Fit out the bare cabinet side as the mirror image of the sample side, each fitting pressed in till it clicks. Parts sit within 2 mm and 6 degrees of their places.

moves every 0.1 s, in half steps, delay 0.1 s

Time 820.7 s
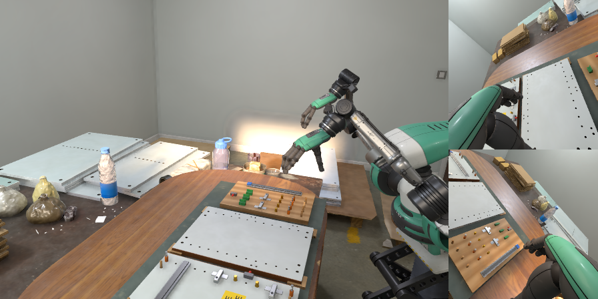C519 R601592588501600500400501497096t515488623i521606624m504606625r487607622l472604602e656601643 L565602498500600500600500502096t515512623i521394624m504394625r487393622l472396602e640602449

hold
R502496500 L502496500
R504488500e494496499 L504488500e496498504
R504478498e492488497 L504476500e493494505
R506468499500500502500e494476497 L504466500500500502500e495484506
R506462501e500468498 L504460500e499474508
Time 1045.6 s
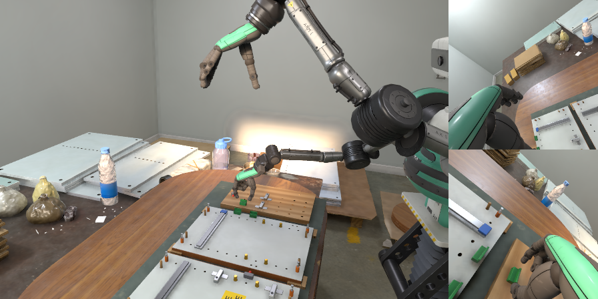C519 R523660560499600501407499536023t515520624i515573626m506543574r490540566l479539560e631613560 L505529451500600501599500483096t515512623i521394624m504394625r487393622l472396602e577538406

R502522500
R502522500
R500518500
R500512500
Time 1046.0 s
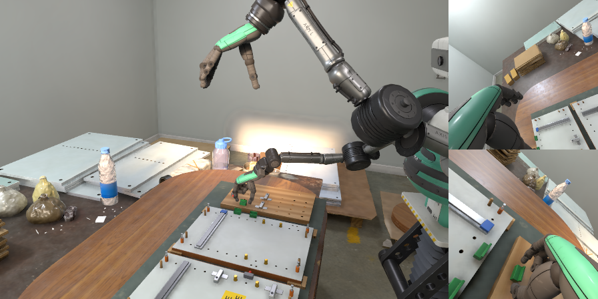C519 R523664560499600501407499536023t515520624i515573626m506543574r490540566l479539560e632614559 L505529451500600501599500483096t515512623i521394624m504394625r487393622l472396602e577538406

R500506500
hold
hold
Rt500505500i500494500
hold
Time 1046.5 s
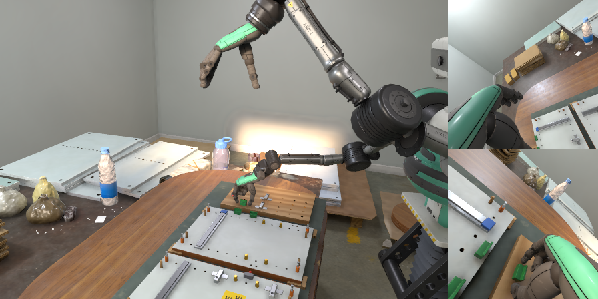C519 R523665560499600501407499536023t515521624i515573626m506543574r490540566l479539560e632615559 L505529451500600501599500483096t515512623i521394624m504394625r487393622l472396602e577538406

Rt500505500i500493500
Rt500504500i500493500
Rt500504500i500493500
Rt500501500i500497499
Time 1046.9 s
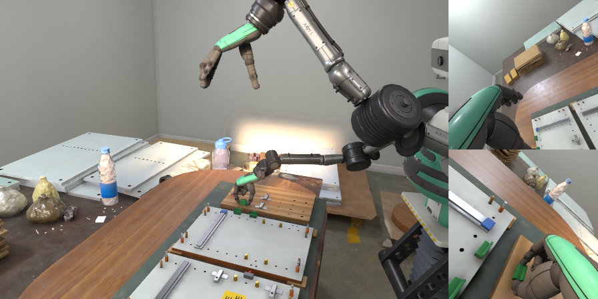C519 R523665560499600501407499536014t515526625i515566626m506543574r490540566l479539560e632615559 L505529451500600501599500483096t515512623i521394624m504394625r487393622l472396602e577538406

Rt501506499i501493498m500500499r500500499l500500499
Rt501510497i502489496m500500497r500500497l500500497
Rt501512497i502488497l501500497
Rt501513497i502488497m500500497r500500497
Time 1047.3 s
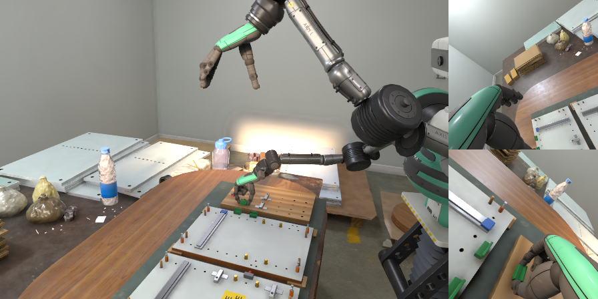C519 R523665560499600501407499536013t515526625i515565626m506544573r490540565l479539558e632615559 L505529451500600501599500483096t515512623i521394624m504394625r487393622l472396602e577538406

Rm500500497r500500497l501501497
Rm500500497
Rm500500497r500500497l500500498
R500498500m500500497r500500497l500500498
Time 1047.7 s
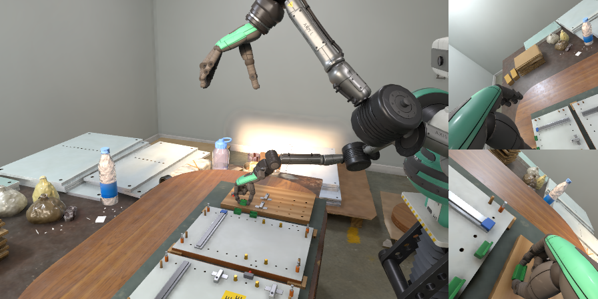C519 R523665560499600501407499536012t515527624i516565626m506544569r490540561l479540555e632615559 L505529451500600501599500483096t515512623i521394624m504394625r487393622l472396602e577538406

R500486500
R500470500m500500497r500501498l500501498
R502446500
R509430495e504482521
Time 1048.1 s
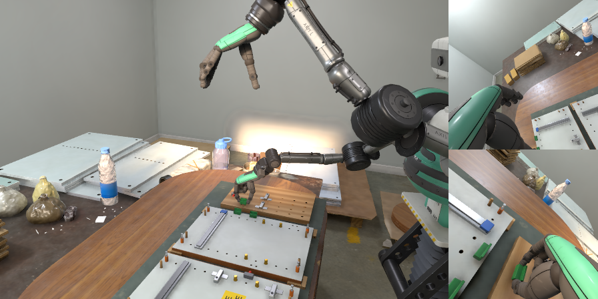C519 R523661560499600501407499536012t515527624i516565626m506544565r490541558l479540552e632614560 L505529451500600501599500483096t515512623i521394624m504394625r487393622l472396602e577538406

R531430473m500501498r499501499l500501499
R557442452
R579462434
R586474429r500501499
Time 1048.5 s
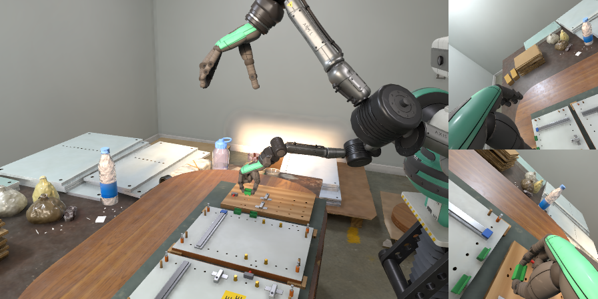C519 R531648553498600501407498535013t515527624i515565626m506545563r490542557l478541551e638613565 L504530451500600501599500483096t515512623i521394624m504394625r487393622l472396602e577538406

R588488425498500500500
R588494427
R590504427
R588512427e546508505
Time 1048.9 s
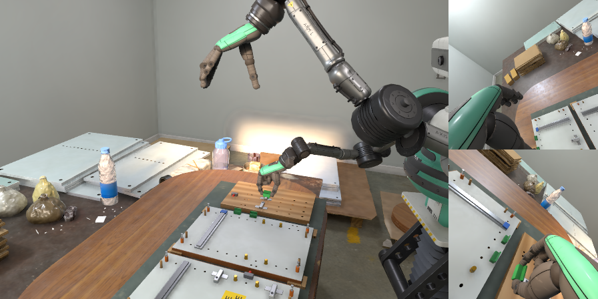C519 R547646540498600501406498535013t515527624i515565626m506545563r490542556l478541551e647615566 L505529451500600501599500483096t515512623i521394624m504394625r487393622l472396602e577538406

R588522427
R582532430
R562548446
R538558466
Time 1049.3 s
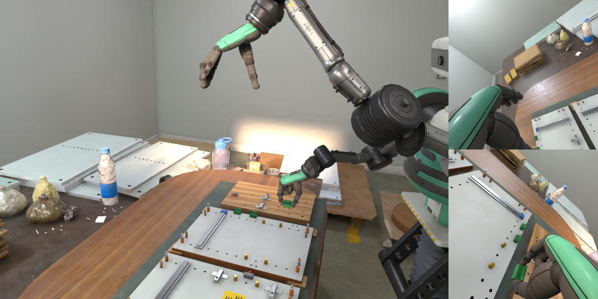C519 R566651524498600500406498535013t515527624i515565626m506545563r490542556l478541551e658618566 L505529451500600501599500483096t515512623i521394624m504394625r487393622l472396602e577538406

R518552484
R507540495
R500520500
hold
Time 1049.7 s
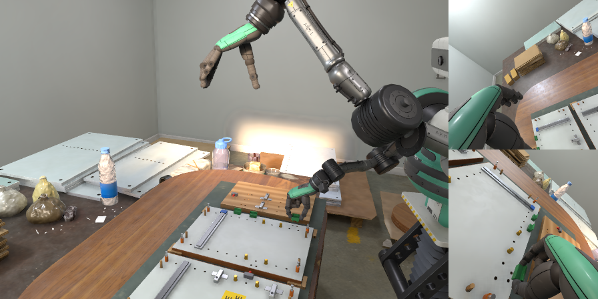C519 R569661521499600500406499535013t515527624i515565626m506545563r490542556l478541551e661620564 L505529451500600501599500483096t515512623i521394624m504394625r487393622l472396602e577538406

R500500500
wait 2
R502506500
R502512500498502500500
R502512500
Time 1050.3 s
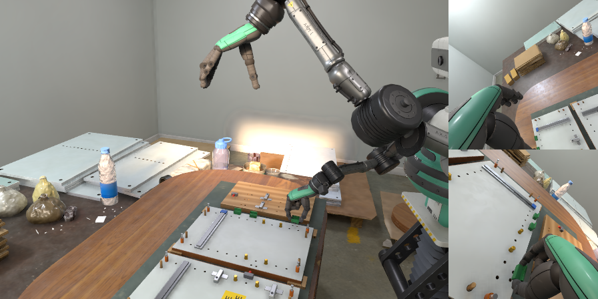C519 R569661521499600500406499535013t515527624i515565626m506545563r490542556l478541551e661620564 L505529451500600501599500483096t515512623i521394624m504394625r487393622l472396602e577538406

R500508500
R500506498
R500508498
R500508500
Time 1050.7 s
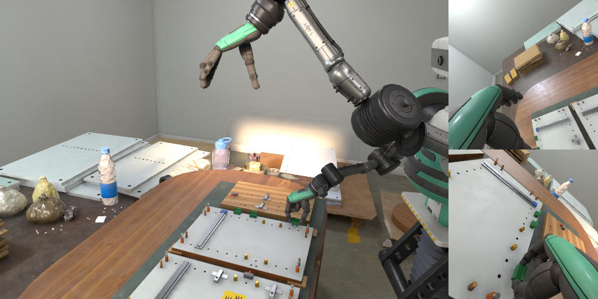C519 R569663521499600499407499536013t515527624i515565626m506545563r490542556l478541551e662620564 L505529451500600501599500483096t515512623i521394624m504394625r487393622l472396602e577538406

R500508500
R500506500
hold
hold
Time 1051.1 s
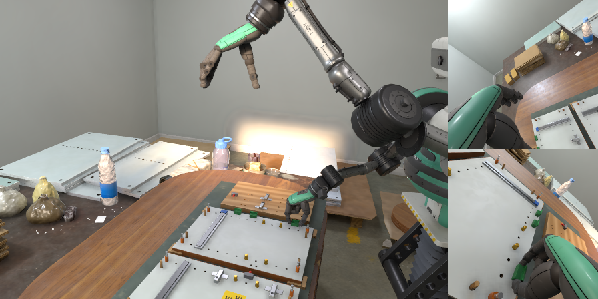C519 R569665521499600499407499536013t515527624i515565626m506545563r490542556l478541551e662620563 L505529451500600501599500483096t515512623i521394624m504394625r487393622l472396602e577538406

hold
Rt501506499i501494499
Rt500499500i500499500
Ri500501500
Rt500498500i500501500
Rt500498500i500502500
Rt500497500i500503500
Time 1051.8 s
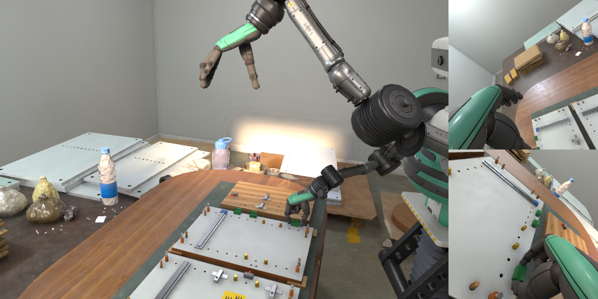C519 R569665521499600499407499536017t515524625i515567626m506545563r490542556l478541551e662620563 L505529451500600501599500483096t515512623i521394624m504394625r487393622l472396602e577538406

Rt500494500i500507500m500499504r500500503l500500502
Rt500497500i500506499m500499506r500499504l500499503
Rm500500506r500497504l501498506
Rm500500506r500499505
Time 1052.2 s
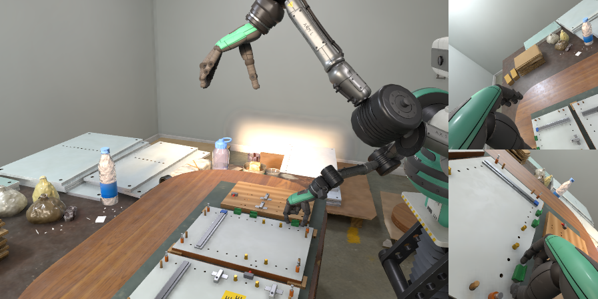C519 R569665521499600499407499536023t515520625i515573625m506544568r490541560l478540554e662620563 L505529451500600501599500483096t515512623i521394624m504394625r487393622l472396602e577538406

R500494500m500500505r500499504l500500503
R502484500m500500504r500501503l500500502
R500472500r500500502l500500502
R500468500m500500501r500500502
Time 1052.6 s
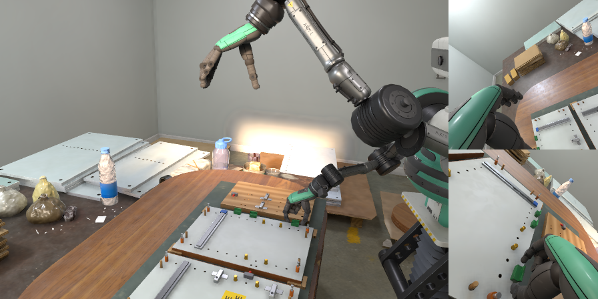C519 R569662521499600499407499536023t515520624i515574625m506544573r490540564l478540558e662620564 L505529451500600501599500483096t515512623i521394624m504394625r487393622l472396602e577538406

R508476497493500505500
R523494494482500514500r500500501
R535506490474498519500e565466533
R537510490474498521500
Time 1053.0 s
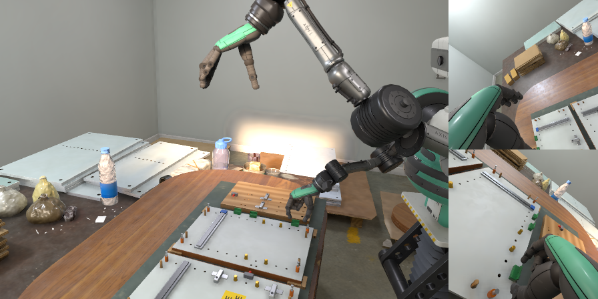C519 R572660520493599492407497536023t515520624i515574625m506544574r490540566l478540559e665618566 L504530451500600501599500483096t515512623i521394624m504394625r487393622l472396602e577538406

R529510491480498516500
R515512494489500507500
R502510498496500502500
R500512500
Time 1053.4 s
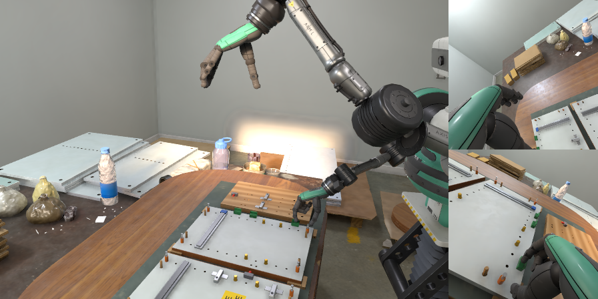C519 R576662518484597480407492536023t515520625i515574625m506544574r490540566l478540559e675613570 L505529451500600501599500483096t515512623i521394624m504394625r487393622l472396602e577538406

R502514500
R504514500
R506520503
R508526503i499499501
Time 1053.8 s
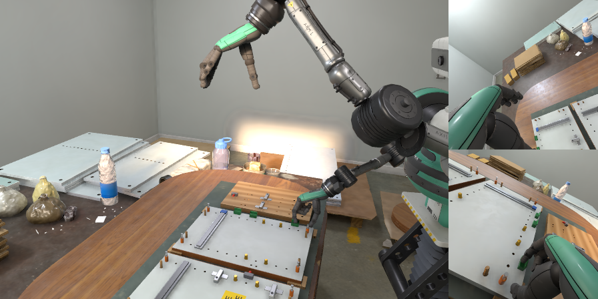C519 R576663518483596480407491536024t515520625i516574625m506544574r490540566l478540559e676613569 L505529451500600501599500483096t515512623i521394624m504394625r487393622l472396602e577538406

R508528503
R506530503
R506532503
Ri498498500
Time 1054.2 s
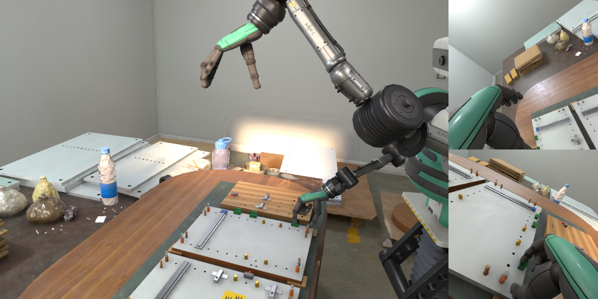C519 R576663518481596480407489535023t515520624i516574625m506544574r490540566l478540559e677613569 L505529450500600501599501483096t515512623i521394624m504394625r487393622l472396602e577538406

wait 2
Ri499497501
R506528505
R504520504
R502510502i499497500
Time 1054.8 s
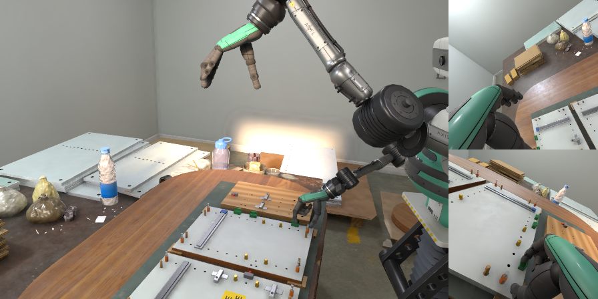C519 R576663518481596480407488535024t515520624i515574626m506544574r490540566l478540559e677613569 L505529450500600501599501483096t515512623i521394624m504394625r487393622l472396602e577538406

R500502500
R498494500
R500490500i499496499
R500488500t500503500i500493499
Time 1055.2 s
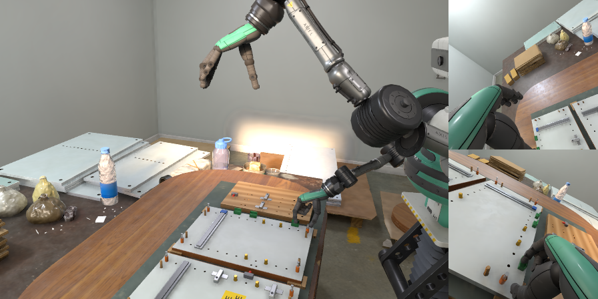C519 R576662518484597480407492536023t515520625i514573626m506544574r490540566l478540559e676613569 L504530451500600501599500483096t515512623i521394624m504394625r487393622l472396602e577538406

R494482501t500505500
R483476504t500505500i501496500
R472464517502500498500t500502500i501500500
R468458533504500496500t501504499i501495499
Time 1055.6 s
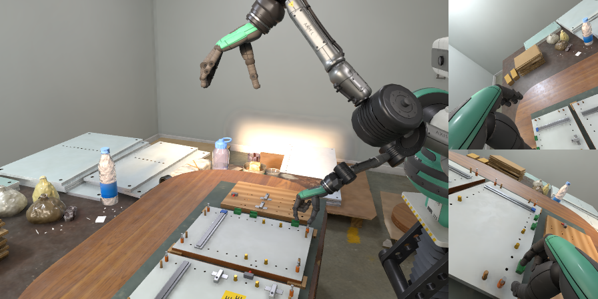C519 R574658518485597480407493536015t515525625i515567625m506544574r490540566l478540559e673613570 L505529451500600501599500483096t515512623i521394624m504394625r487393622l472396602e577538406

R474458556507500495500t500502500i500499500
R482466575509500495500t500503500i500498500e490448541
R477474588509500495500t500506499i500495499m500500498r500500498l501500499
R464482593509500495500t499500500i500501500m500500501r500500501l500499500
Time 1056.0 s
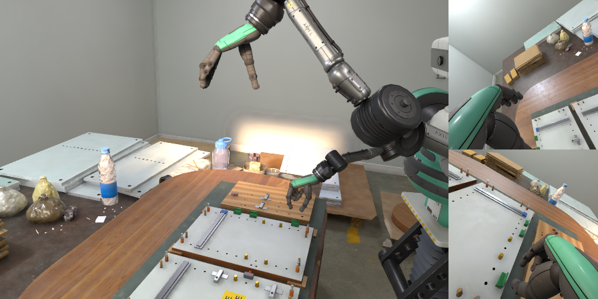C519 R569651530488598485407494535012t515528624i516565625m506544574r490540566l478540559e670604577 L504530451500600501599500483096t515512623i521394624m504394625r487393622l472396602e577538406

R454492596509500493500t500498500r500500501
R452496595511500493500r500500501l500500501
R452502595511500493500
R454508592509500493500i499500500
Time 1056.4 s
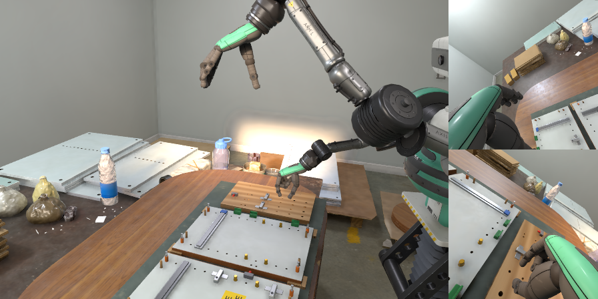C519 R562649547492599490406496535012t515527624i516566625m506544575r490540566l478539559e666601580 L505529451500600501599500483096t515512623i521394624m504394625r487393622l472396602e577538406

R454516590509500495500
R457522586511500495500
R464530571509500495500
R472534553506500497500
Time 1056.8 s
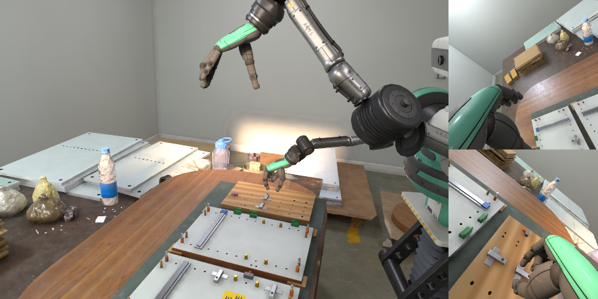C519 R552652566496600496406498535013t515527624i515566625m506544575r490540566l479539560e660601579 L505529451500600501599500483096t515512623i521394624m504394625r487393622l472396602e577538406

R485534529504500496500
R495526512504500498500
R500514502
hold
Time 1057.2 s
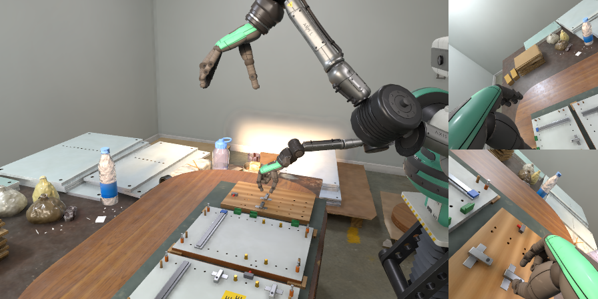C519 R548659574499600500406499535013t515527624i515566625m507544575r490540566l479539560e656604577 L504530451500600501599500483096t515512623i521394624m504394625r487393622l472396602e577538406

hold
hold
R502506496
R503514494500502500500
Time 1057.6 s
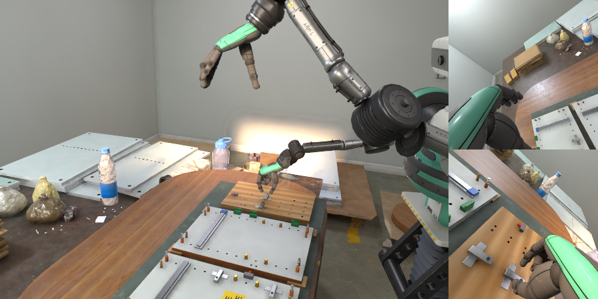C519 R548659574499600500406499535013t515527624i515566625m507544575r490540566l479539560e656604577 L505529451500600501599500483096t515512623i521394624m504394625r487393622l472396602e577538406

R503520494
R500522498
R502518500
R502514502
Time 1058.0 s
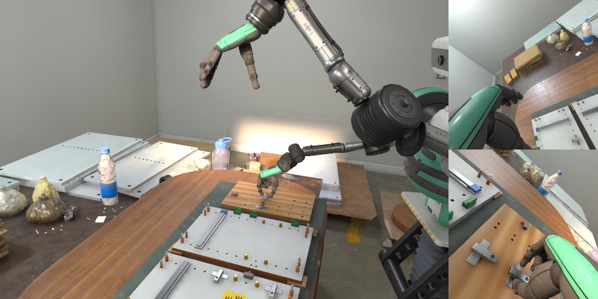C519 R549663573499600500406499535013t515527624i515566625m507544575r490540566l479539560e656605576 L505529451500600501599500483096t515512623i521394624m504394625r487393622l472396602e577538406

hold
R500502500
hold
Rt500504500i500496500
hold
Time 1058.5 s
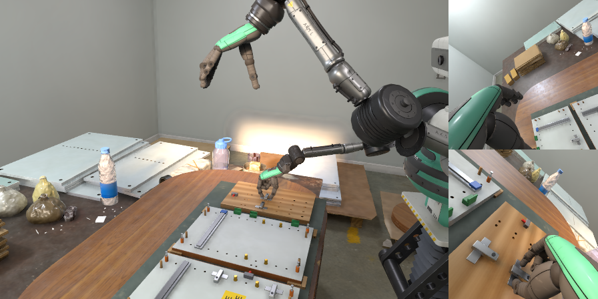C519 R549664573499600500407499535012t515528624i515565625m507544575r490540566l479539560e656606576 L505529451500600501599500483096t515512623i521394624m504394625r487393622l472396602e577538406

Rt500504500
Rt500504500i501496500
hold
Rt500503500i501496500
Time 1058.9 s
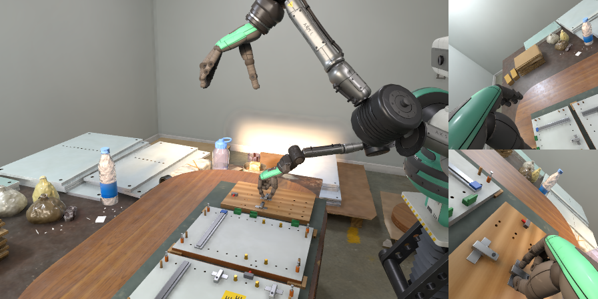C519 R549664573499600500407499535005t515532624i516561625m506544575r490540566l479539560e656606576 L505529451500600501599500483096t515512623i521394624m504394625r487393622l472396602e577538406

Rt500504500i500498500
Rt500502499i500498499m500500499
Rt501507498i501493498m500500498r500500498l500500498
Rt501512496i502487496m500500497r500500497
Rt501513496i502487496m500500497r500500497l501500497
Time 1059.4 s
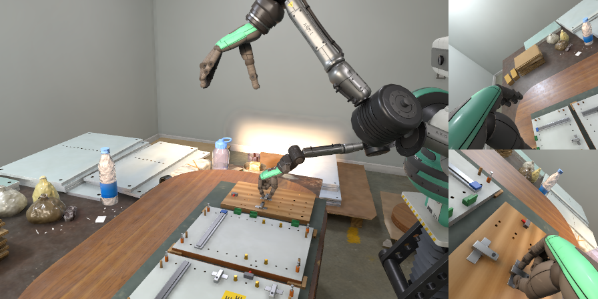C519 R549664573499600500407499535003t515534624i516560625m507544574r490540566l479539559e656606576 L505529451500600501599500483096t515512623i521394624m504394625r487393622l472396602e577538406

Rt501514495i502487495m500500497r500500497
Rm500500497r500500497l501501498
Rt501514496m500500497r500500497l501500498
Rt501513496m500500497r500500497l500500498
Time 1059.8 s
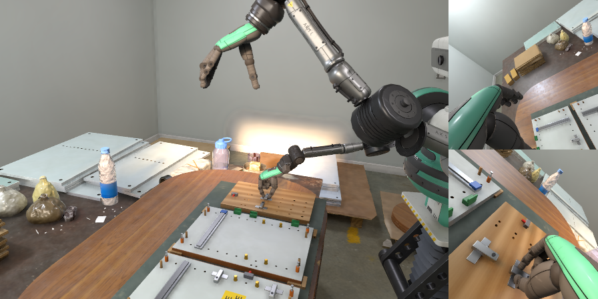C519 R549664573499600500407499535001t515535624i516558625m507544569r490540561l479540556e656606576 L505529451500600501599500483096t515512623i521394624m504394625r487393622l472396602e577538406

R500498500
R500488500m500500497r500501497l500500498
R500472500
R498448500m500500497l500501498
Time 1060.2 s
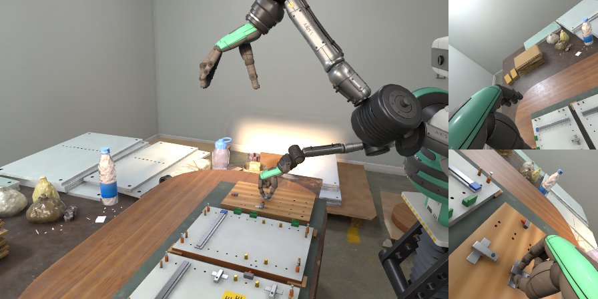C519 R549662573499600500406499535001t515535624i516558625m507544566r490541558l479540553e656605576 L505529451500600501599500483096t515512623i521394624m504394625r487393622l472396602e577538406

R497432494
R484430462m500501498r499501499
R471442431
R462460405t502514496r500501499l500501499
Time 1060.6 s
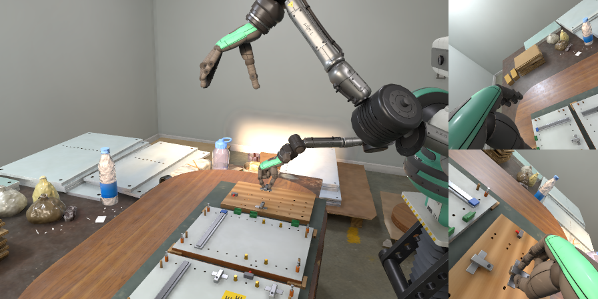C519 R547651569499600500406499535002t515535624i516558625m507545564r490541557l478541552e655603578 L505529451500600501599500483096t515512623i521394624m504394625r487393622l472396602e577538406

R459474397
R457482393
R457484395r499501499e433524453
R459486395e431520450
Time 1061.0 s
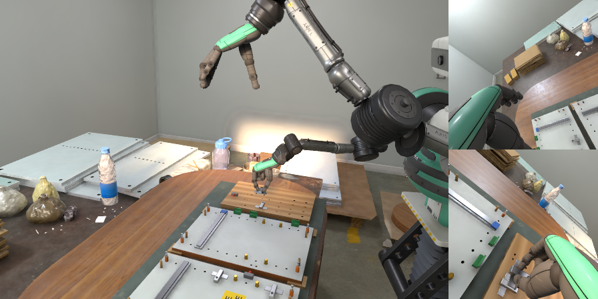C519 R538645546499600500407499536002t515535624i516558625m507545563r490542556l478542551e640610567 L504530451500600501599500483096t515512623i521394624m504394625r487393622l472396602e577538406

R459486395
R459492393
R457494393
R459502393
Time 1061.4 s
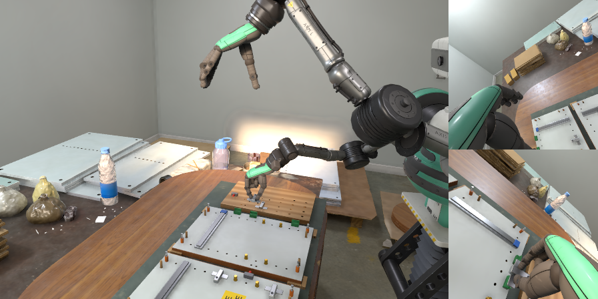C519 R529644525499600500407499536002t515535624i516558625m507545563r489543556l478542551e626614555 L505529451500600501599500483096t515512623i521394624m504394625r487393622l472396602e577538406

R459506395
R459510395
R459512395502498502500
R461514395e452486423
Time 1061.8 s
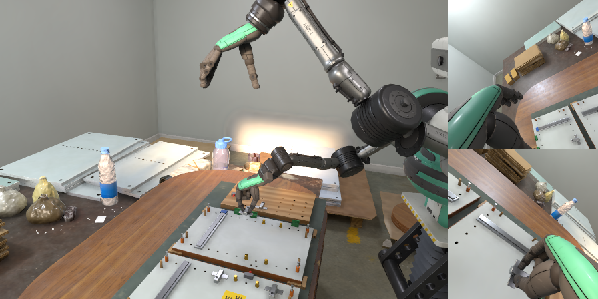C519 R521646504499600500406499535002t515535624i516558625m507545563r489543556l478542551e615614539 L505529451500600501599500483096t515512623i521394624m504394625r487393622l472396602e577538406

R461516397e454480421
R460520399
R464528404
R474542427e475480433
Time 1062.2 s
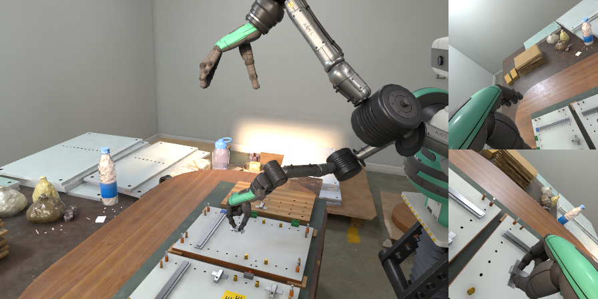C519 R512650483499600501406499535002t515535624i516558625m507545563r489543556l478542551e606609522 L505530451500600501599500483096t515512623i521394624m504394625r487393622l472396602e577538406

R484554458e484482464
R494550485e491488489
R498536498e496494498
R500518502e500500502
